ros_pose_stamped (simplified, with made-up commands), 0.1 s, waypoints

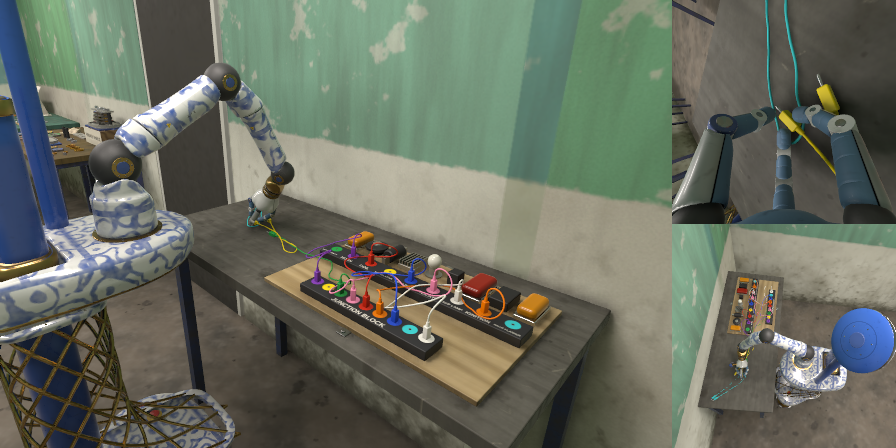R 519 132 24, -3 64 -77, 4 -76 -64, 24, tips 0 -20 146, 17 10 146, -17 10 147. Base. Camera -262 -1070 558, 65 66 -37, 72 -70 1
pose: {position: {x: 0.5186, y: 0.1323, z: 0.0241}, orientation: {x: -0.939, y: -0.023, z: 0.006, w: 0.342}}
gripper: {position: 0.0235}
thumb: {thumb_x: 0.0000, thumb_y: -0.0200, thumb_z: 0.1463}
index: {index_x: 0.0170, index_y: 0.0100, index_z: 0.1463}
middle: {middle_x: -0.0170, middle_y: 0.0097, middle_z: 0.1467}
base: {forward: 0.0000, left: 0.0000, turn_left: 0.000}

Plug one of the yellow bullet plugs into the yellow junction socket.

pose: {position: {x: 0.5187, y: 0.1338, z: 0.0199}, orientation: {x: -0.939, y: -0.023, z: 0.005, w: 0.343}}
gripper: {position: 0.0239}
thumb: {thumb_x: 0.0000, thumb_y: -0.0208, thumb_z: 0.1465}
index: {index_x: 0.0173, index_y: 0.0102, index_z: 0.1464}
middle: {middle_x: -0.0172, middle_y: 0.0100, middle_z: 0.1468}
base: {forward: 0.0002, left: 0.0001, turn_left: 0.001}
